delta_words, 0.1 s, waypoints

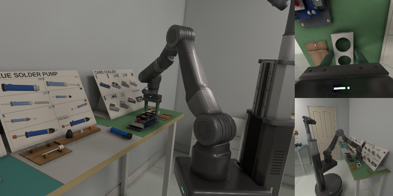R 50 342 1233, 0 100 0, -84 0 54, 68. Base. Camera 360, 2 20 98, 100 -8 0

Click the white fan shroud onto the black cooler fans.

R right 0 tipaway 0 close 40 B500500500
